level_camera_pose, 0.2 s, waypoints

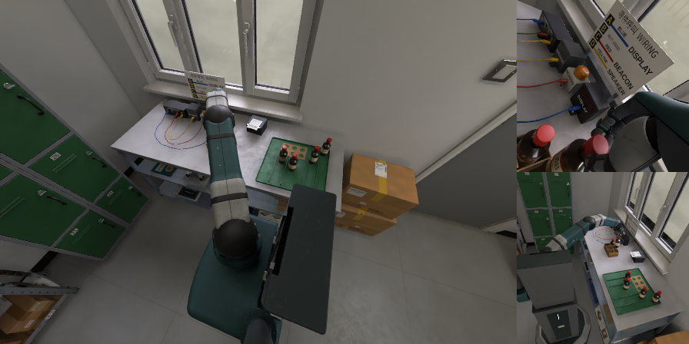R -228 668 884, 0 100 0, -20 0 98, 19, tips 15 30 124, 24 64 126, 6 63 125. Base. Head -72 54. Camera 1606, 0 81 58, 100 0 0
R443667471500600500480500598019t500500500i500500500m500500500 B500500500 E500500

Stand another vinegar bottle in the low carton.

R441667466500600500479500598004t503523492i498486495m500491496
